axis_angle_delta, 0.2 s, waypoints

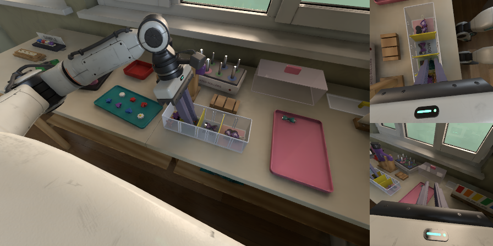R 465 -273 228, 78 45 -43, 50 -87 0, 18. L 429 148 43, 2 -34 -94, -100 -7 0, 20. Base. Head 25 52. Camera 138 32 425, 56 27 -78, 43 -90 0

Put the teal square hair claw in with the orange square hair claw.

right position: 0.0 0.0 0.0; rotation: 0.10 0.18 -0.98 0.5
left position: 0.0 0.0 -0.4; rotation: -0.70 -0.40 -0.59 0.5; gripper: 2.6
base: 0.0 0.0 0.0
